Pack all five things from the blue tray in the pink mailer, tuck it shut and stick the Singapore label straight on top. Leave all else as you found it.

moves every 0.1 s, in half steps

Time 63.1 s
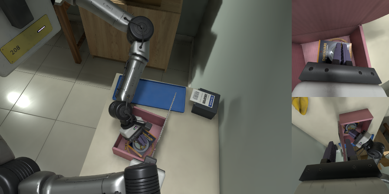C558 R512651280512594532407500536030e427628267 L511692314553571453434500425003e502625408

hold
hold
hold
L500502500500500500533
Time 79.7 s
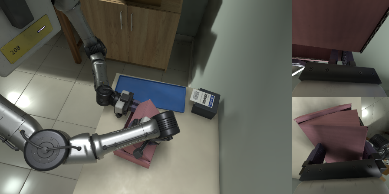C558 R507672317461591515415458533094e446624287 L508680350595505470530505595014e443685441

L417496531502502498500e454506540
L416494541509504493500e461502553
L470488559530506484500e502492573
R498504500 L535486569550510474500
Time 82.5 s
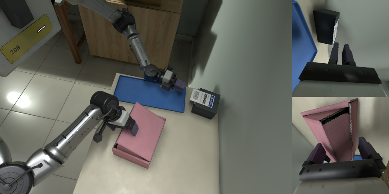C558 R491681325537592486415540533094e423636268 L562687385592509463508400496014e481658470

R480532512
R483542508
R485546506e493516505
R489540505
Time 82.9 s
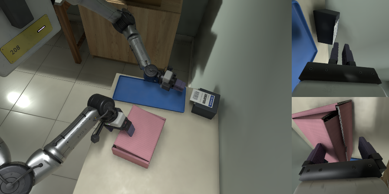C558 R488688326538591485415541534094e421639269 L562687385592509463508400497014e481658470

R494526503
hold
hold
hold
R498510500 L517520492500500500508e509502479
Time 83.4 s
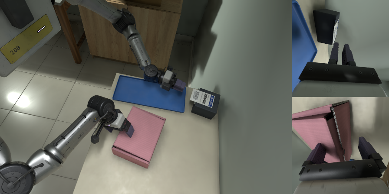C558 R488691327538591485415541534094e420641269 L562687385592509463508400497014e481658470

R498520500 L536538485e512506457
R500522500 L545536480
R500518500 L545526480
R500518500500500502500 L543514481
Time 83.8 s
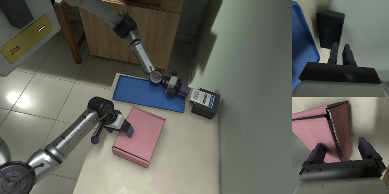C558 R487694327539591485416542533094e420642270 L570693381592508463508400497021e483660460

L538504487
L521500493
hold
L500500502
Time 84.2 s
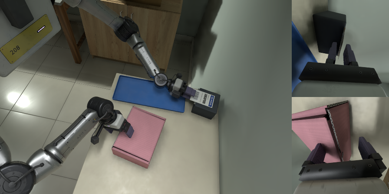C558 R487694327540590484416543533094e420642270 L575694379592509463508400497022e485659455

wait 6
L500500502500500500478
hold
hold
hold
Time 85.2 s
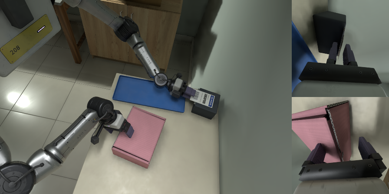C558 R488694327540590484416543533094e420642270 L575694379592509463508400497015e485659456

hold
hold
hold
hold
